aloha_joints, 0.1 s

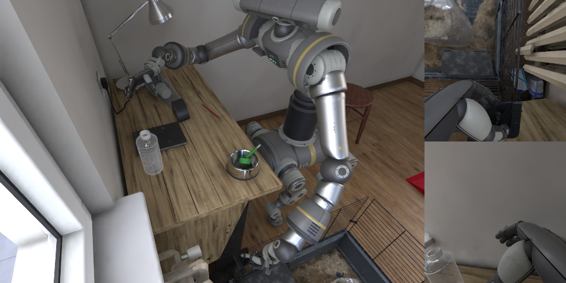R joints 81 41 -40 102 -118 44 -119, 775 -85 954, 12 82 -56, 99 -6 13, 81, tips 12 -11 103, 17 89 104, 4 89 105, -10 90 102, -24 88 86. L joints 39 45 -23 49 96 -46 93, 571 450 489, 64 -64 -42, 30 -29 91, 24, tips 13 -21 104, 20 -57 105, 5 -58 105, -8 -34 56, -18 -33 50. Torso joints 118. Camera 819 747 1453, -27 -68 -69, -93 37 -1
[0.682, 0.793, -0.397, 0.860, 1.668, -0.807, 1.616, 0.30, 0.013, -0.021, 0.104, 0.020, -0.057, 0.105, 0.005, -0.058, 0.105, -0.008, -0.034, 0.056, -0.018, -0.033, 0.050, 1.419, 0.720, -0.690, 1.781, -2.051, 0.773, -2.081, 1.00, 0.012, -0.011, 0.103, 0.017, 0.089, 0.104, 0.004, 0.089, 0.105, -0.010, 0.090, 0.102, -0.024, 0.088, 0.086, 0.118]

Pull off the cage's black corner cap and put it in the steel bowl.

[0.683, 0.793, -0.397, 0.860, 1.668, -0.807, 1.616, 0.21, 0.013, -0.023, 0.104, 0.020, -0.052, 0.105, 0.005, -0.053, 0.105, -0.008, -0.033, 0.055, -0.017, -0.033, 0.050, 1.419, 0.720, -0.690, 1.781, -2.051, 0.773, -2.081, 1.00, 0.012, -0.011, 0.104, 0.017, 0.089, 0.104, 0.004, 0.089, 0.105, -0.010, 0.090, 0.102, -0.024, 0.087, 0.086, 0.118]
